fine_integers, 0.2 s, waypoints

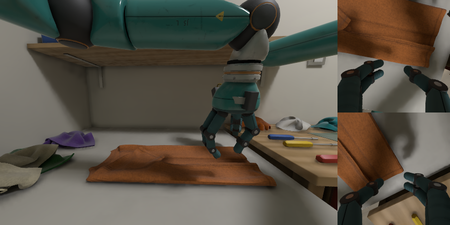R 589 -246 852, 1 0 -100, 86 -51 1, 40, tips 0 -29 145, 12 28 146, -12 28 146. L 433 -132 859, 16 1 -99, 10 -99 1, 40, tips 0 29 145, 12 -28 147, -12 -28 146. Base. Head 0 9. Camera 189 0 977, 99 0 -15, 0 -100 0
58904,-24566,85220,27297,15483,107,4037,0,-2922,14549,1151,2828,14624,-1152,2821,14640,43293,-13236,85863,-31252,-1624,-2518,4038,0,2922,14537,1152,-2838,14663,-1152,-2814,14643,0,0,0,4,1498

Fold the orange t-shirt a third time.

58893,-24358,84813,28303,13538,98,4003,0,-2918,14555,1152,2838,14629,-1152,2824,14646,43332,-14448,85448,-31227,-781,-2658,4020,0,2900,14534,1152,-2804,14655,-1151,-2825,14641,-23,0,0,13,1495
